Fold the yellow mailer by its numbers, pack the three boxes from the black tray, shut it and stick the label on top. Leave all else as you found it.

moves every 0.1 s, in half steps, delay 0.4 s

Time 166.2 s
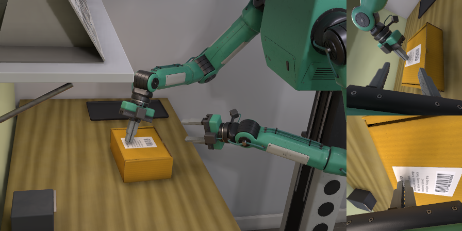C525 R479692602480588458590534528003e546654698 L526675593411523539529595510059e663667543

R555520517e532502531
R518536504
R501526497
hold
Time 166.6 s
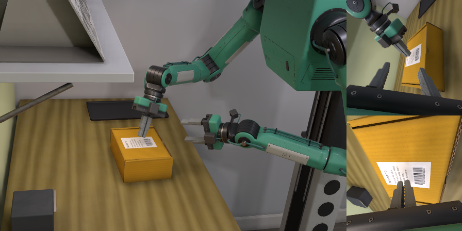C525 R494689607479588458589534529003e557655708 L526674593411523539529595510059e663667543

hold
hold
hold
hold
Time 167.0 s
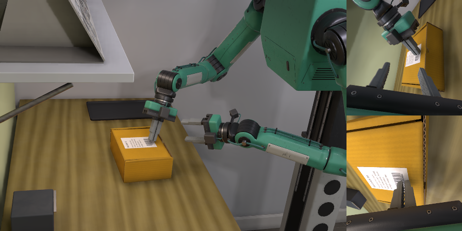C525 R499694609480588458590534529003e559656709 L525675593411523539529595510059e663667543

L504500499
hold
hold
hold
R503466514500498500540
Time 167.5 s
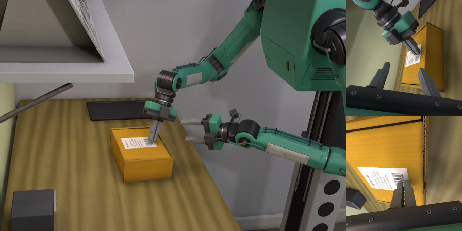C525 R499694609480588458589534529003e559656709 L526675593411523539529595510059e663667543

R501432534500498500540
R500426555500500500540
R502434573500500500540
R501440582500500500524e506448574
R499440583e507442576
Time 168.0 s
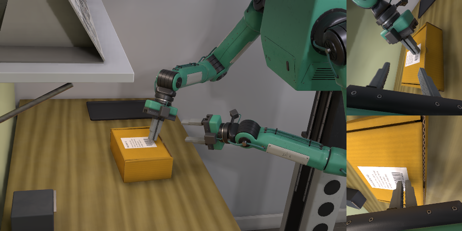C525 R499690611480588458589534529027e558653713 L526675593411523539529595510059e663667543

R501442582
R502446573
R500464544
R503488514
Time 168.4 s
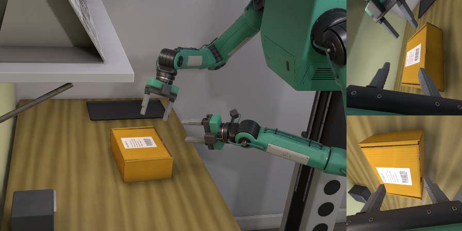C525 R499675627480588458589534529080e560642728 L526675593411523539529595510059e663667543

hold
hold
R501498497
hold
